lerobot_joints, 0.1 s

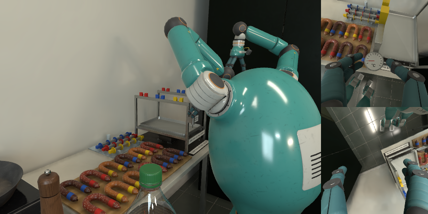R joints 123 91 -66 115 127 -111 -30, 329 -278 402, 0 0 -100, 0 100 0, 126, tips 0 -75 146, 12 74 147, -12 74 147. L joints 146 28 -98 131 -83 81 68, 316 27 228, 52 27 -81, 50 -87 3, 53, tips 0 36 145, 12 -34 146, -12 -35 147. Torso joints 462. Base. Camera -476 757 504, 81 -54 -23, -55 -83 1
{"right_j1.pos": 122.7, "right_j2.pos": 91.3, "right_j3.pos": -66.2, "right_j4.pos": 115.2, "right_j5.pos": 127.1, "right_j6.pos": -110.6, "right_j7.pos": -30.2, "right_grip.pos": 100, "right_thumb_x.pos": 0.0, "right_thumb_y.pos": -74.9, "right_thumb_z.pos": 145.6, "right_index_x.pos": 11.5, "right_index_y.pos": 73.7, "right_index_z.pos": 146.7, "right_middle_x.pos": -11.5, "right_middle_y.pos": 73.7, "right_middle_z.pos": 146.7, "left_j1.pos": 146.1, "left_j2.pos": 27.6, "left_j3.pos": -98.1, "left_j4.pos": 131.5, "left_j5.pos": -83.3, "left_j6.pos": 81.3, "left_j7.pos": 67.7, "left_grip.pos": 42, "left_thumb_x.pos": 0.0, "left_thumb_y.pos": 35.9, "left_thumb_z.pos": 145.1, "left_index_x.pos": 11.5, "left_index_y.pos": -34.2, "left_index_z.pos": 146.5, "left_middle_x.pos": -11.5, "left_middle_y.pos": -35.0, "left_middle_z.pos": 146.7, "t1.pos": 461.6, "forward.pos": 0.0, "left.pos": 0.0, "turn_left.pos": 0.0}

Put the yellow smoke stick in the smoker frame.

{"right_j1.pos": 122.7, "right_j2.pos": 91.3, "right_j3.pos": -66.2, "right_j4.pos": 115.2, "right_j5.pos": 127.1, "right_j6.pos": -110.6, "right_j7.pos": -30.3, "right_grip.pos": 100, "right_thumb_x.pos": 0.0, "right_thumb_y.pos": -74.9, "right_thumb_z.pos": 145.6, "right_index_x.pos": 11.5, "right_index_y.pos": 73.6, "right_index_z.pos": 146.8, "right_middle_x.pos": -11.5, "right_middle_y.pos": 73.6, "right_middle_z.pos": 146.8, "left_j1.pos": 146.1, "left_j2.pos": 27.5, "left_j3.pos": -98.2, "left_j4.pos": 131.5, "left_j5.pos": -83.4, "left_j6.pos": 81.3, "left_j7.pos": 67.7, "left_grip.pos": 45, "left_thumb_x.pos": 0.0, "left_thumb_y.pos": 37.3, "left_thumb_z.pos": 145.1, "left_index_x.pos": 11.5, "left_index_y.pos": -35.8, "left_index_z.pos": 146.5, "left_middle_x.pos": -11.5, "left_middle_y.pos": -36.6, "left_middle_z.pos": 146.7, "t1.pos": 461.5, "forward.pos": 0.0, "left.pos": 0.0, "turn_left.pos": 0.0}
